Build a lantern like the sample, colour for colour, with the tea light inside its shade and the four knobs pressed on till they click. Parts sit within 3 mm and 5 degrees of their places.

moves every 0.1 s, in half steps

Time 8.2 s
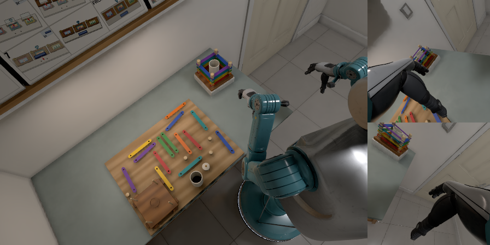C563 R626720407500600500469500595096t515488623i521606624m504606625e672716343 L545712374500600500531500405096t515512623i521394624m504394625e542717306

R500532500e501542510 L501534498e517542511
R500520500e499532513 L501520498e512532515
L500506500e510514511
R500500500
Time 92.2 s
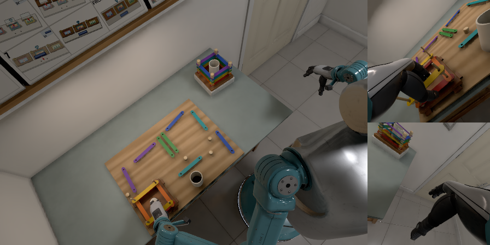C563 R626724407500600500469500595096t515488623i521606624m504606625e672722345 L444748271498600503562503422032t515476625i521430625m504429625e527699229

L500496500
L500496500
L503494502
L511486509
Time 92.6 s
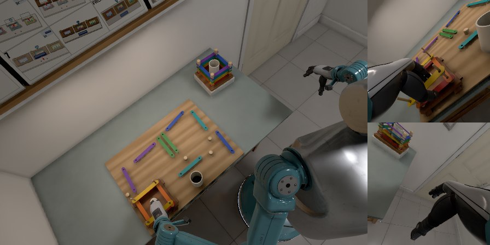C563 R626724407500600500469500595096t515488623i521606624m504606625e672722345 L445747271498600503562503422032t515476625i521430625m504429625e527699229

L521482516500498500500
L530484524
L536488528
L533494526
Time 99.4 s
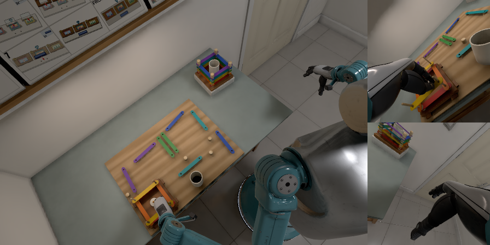C563 R626724407500600500469500595096t515488623i521606624m504606625e672722345 L450739274497600503563504422000t516452622i521442626m504447625e531697226

L501510498
L502510497i499510496
L502512497
L502514497
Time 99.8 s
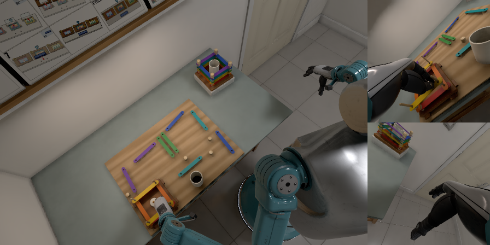C563 R626724407500600500469500595096t515488623i521606624m504606625e672722345 L450741274497600503563504422000t516452622i521442626m504447624e531697227

L502516497
L502514497i500509497
L502514497
L502514497
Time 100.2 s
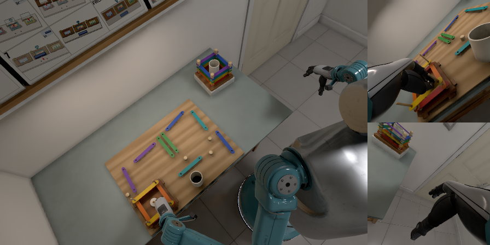C563 R626724407500600500469500595096t515488623i521606624m504606625e672722345 L450744274497600503563504423000t516451622i522442626m504447624e531698227

L502514497
L502512497
L502512497
L502510497
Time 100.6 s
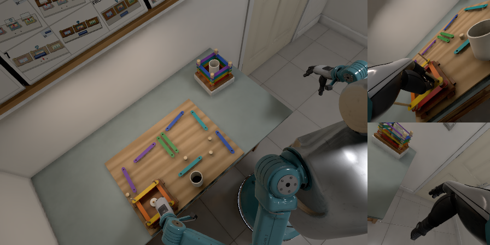C563 R626724407500600500469500595096t515488623i521606624m504606625e672722345 L450746274497600503563504422000t516451622i522442626m504447624e532699228

hold
hold
hold
L501496498
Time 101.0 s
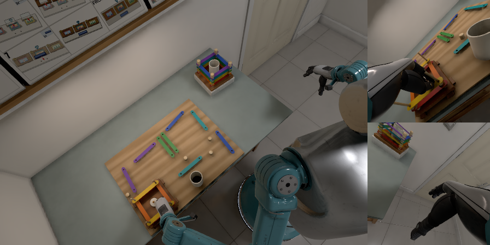C563 R626724407500600500469500595096t515488623i521606624m504606625e672722345 L450746274497600503563504422000t516451622i522441626m504447624e532699228

L501488498t500499499i499507497m500499499
L502476497t500511502i499499499m500492501
L501462498t500520502i500491500m500490500
L499440502t500520502i500489501m500487501
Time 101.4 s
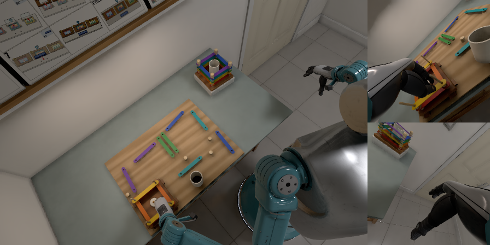C563 R626724407500600500469500595096t515488623i521606624m504606625e672722345 L451740273498600503563504422011t516465624i521438625m504439625e531697227

L498426506500496500500
L496436528500484500500
L492458549500470500500i500499500
L491480561501464498500
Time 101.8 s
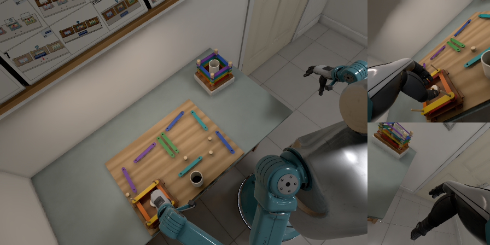C563 R626724407500600500469500595096t515488623i521606624m504606625e672722345 L450728281497600502574503433026t515474624i521432626m504432625e528695225

L490494563500462500500
L490502563500462500500
L492506564502462501500
L492508564502462501500
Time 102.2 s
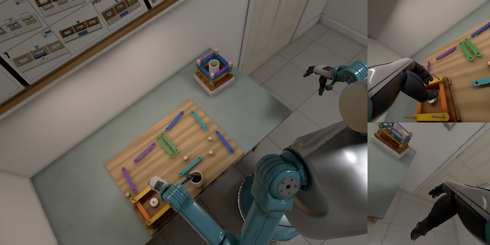C563 R626724407500600500469500595096t515488623i521606624m504606625e672722345 L448729294497600501590503457027t515474624i521432626m504432625e521701233

L490510563500462500500
L490512563500462500500
L490516563500462500500
L490518563500462500500
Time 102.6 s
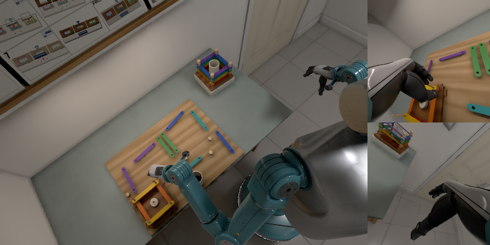C563 R626724407500600500469500595096t515488623i521606624m504606625e672722345 L446731308497600500599503484027t515474624i521432626m504432625e513709246

L490518563500464500500
L491520561500464500500
L491520561500462500500
L492522564500462500500
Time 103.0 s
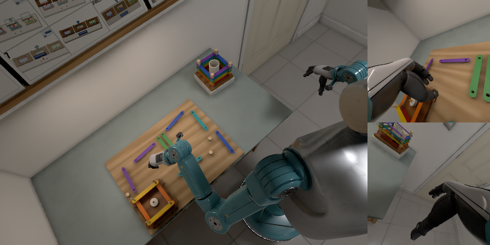C563 R626724407500600500469500595096t515488623i521606624m504606625e672722345 L443736321497600499599503513027t515474624i521432626m504432625e506714264

L492524564500462500500
L491528561500462500500
L491530561502464501500
L490534563502464501500
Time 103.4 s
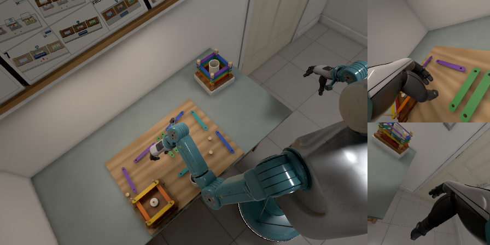C563 R626724407500600500469500595096t515488623i521606624m504606625e672722345 L442742335497600499592503540027t515474624i521432626m504432625e504716283

L491538561500464500500
L495542556500468500500
L496542547499472502500
L497538531499482502500
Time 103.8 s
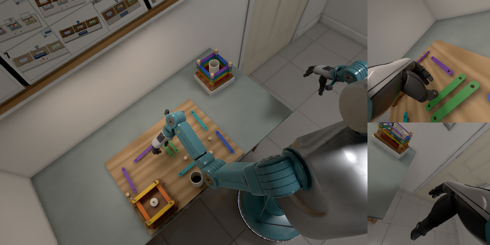C563 R626724407500600500469500595096t515488623i521606624m504606625e672722345 L440751346498600497580504560027t515474624i521432626m504432625e504714302

L496532517502492501500
L498518506502496501500
hold
hold
L500500500
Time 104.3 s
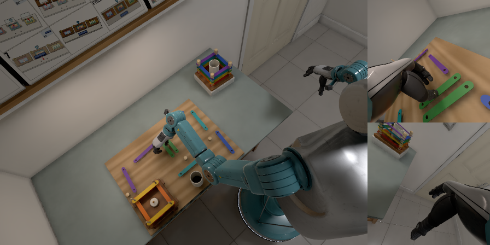C563 R626724407500600500469500595096t515488623i521606624m504606625e672722345 L440754347497600498578504562027t515474624i521432626m504432625e505713305

hold
hold
L500510500
L502518501
L501516503
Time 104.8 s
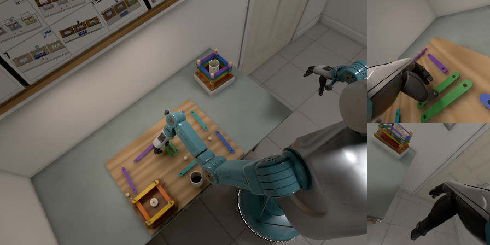C563 R626724407500600500469500595096t515488623i521606624m504606625e672722345 L440756347497600498578504562027t515474624i521432626m504432625e505714305

L500512500
L497506498
L492504495
L490504493
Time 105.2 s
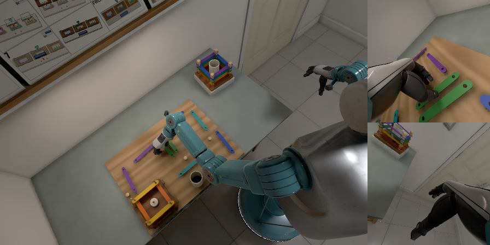C563 R626724407500600500469500595096t515488623i521606624m504606625e672722345 L439757347497600498578504562028t515476625i521432626m504432625e505714306

L494504494
L498494496
L501484498
L507482504
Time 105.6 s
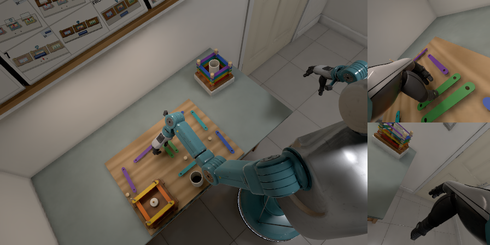C563 R626724407500600500469500595096t515488623i521606624m504606625e672722345 L439755347497600498578504562027t515475625i521432626m504432625e505713305

L511488509
L507494507
hold
hold
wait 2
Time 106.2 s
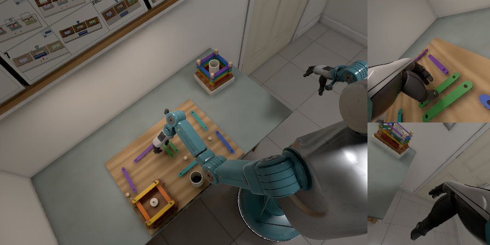C563 R626724407500600500469500595096t515488623i521606624m504606625e672722345 L440754348497600498578504562027t515474625i521432626m504432625e505713306

L502516508
L502530516
L501528513500502500500
L500516504
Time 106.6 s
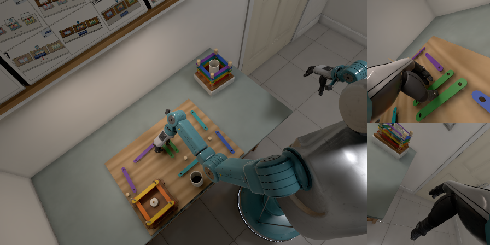C563 R626724407500600500469500595096t515488623i521606624m504606625e672722345 L440758350497600498579504562027t515474625i521432626m504432625e506713308

L500508500
hold
hold
hold
L502500501t500497500i500503500m500502500
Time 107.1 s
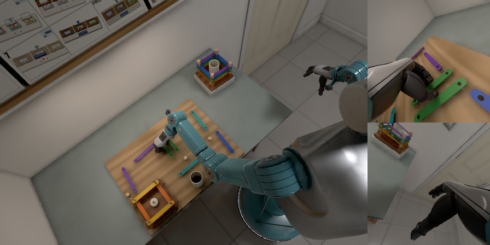C563 R626724407500600500469500595096t515488623i521606624m504606625e672722345 L440759350497600498579504562027t515474625i521432626m504432625e506713308

Lt500494500i500506500m500505500
L502500501i500506500
Lt500495500i500506500m500505500
Lt500499500i500502500m501500500
